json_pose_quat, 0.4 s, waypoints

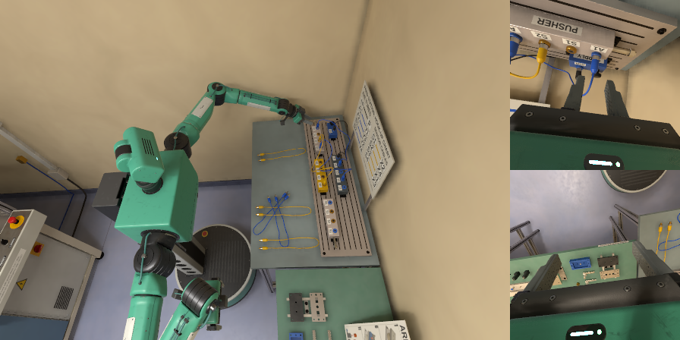R 298 -385 373, 0 0 -100, 0 100 0, 110. L 719 620 129, 76 3 -65, -5 100 -1, 32. Base. Camera 527 -484 1298, -10 55 -83, 99 0 -12
{"right": {"position": [0.298, -0.385, 0.373], "rotation": [0.001, 0.000, 1.000, 0.001], "gripper": 0.110}, "left": {"position": [0.719, 0.620, 0.129], "rotation": [0.416, -0.027, 0.909, 0.006], "gripper": 0.032}, "base": [0.000, 0.000, 0.000]}

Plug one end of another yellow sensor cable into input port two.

{"right": {"position": [0.299, -0.386, 0.373], "rotation": [-0.001, 0.000, 1.000, 0.000]}, "left": {"position": [0.658, 0.600, 0.179], "rotation": [0.296, -0.031, 0.955, 0.002]}}
